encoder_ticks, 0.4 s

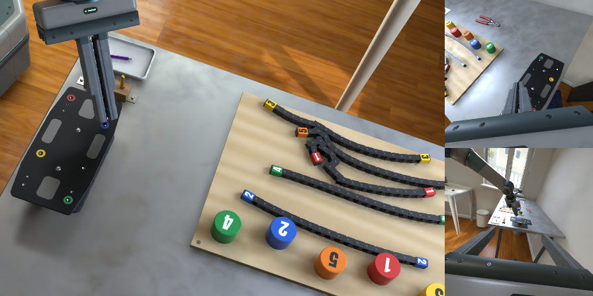R joints 26 22 -16 135 -133 73 -4, 596 -64 243, 65 70 -30, 75 -65 12, 128. L joints 96 27 -122 62 -102 42 56, 902 297 84, 57 8 -82, 13 -99 -1, 5. Torso joints 688. Camera 1411 152 839, -45 32 -83, 31 93 19
2346,2299,1864,3585,531,2875,2000,128,3135,2350,655,2753,889,2525,2688,5,688

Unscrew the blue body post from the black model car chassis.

2346,2299,1865,3586,531,2876,2000,128,3130,2267,637,2685,857,2664,2953,0,688
